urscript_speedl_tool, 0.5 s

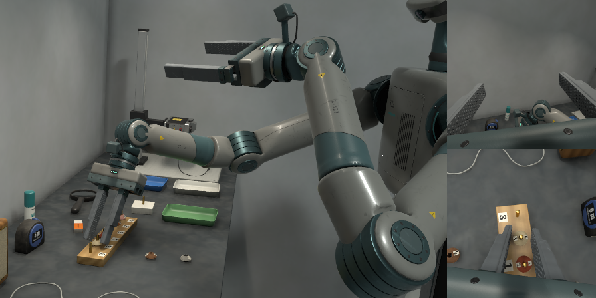R -246 483 1083, -19 86 -48, -93 0 37, 33. L -55 55 983, -86 7 51, 47 -32 82, 128. Camera 523, 2 22 97, 100 -9 0

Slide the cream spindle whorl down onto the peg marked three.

speedl(in_tool([-0.002, 0.001, 0.000, 0.00, -0.01, 0.00]), a=5) # right
rq_move(198) # right
speedl(in_tool([0.000, 0.000, 0.000, 0.00, 0.00, 0.00]), a=5) # left
rq_move(0) # left
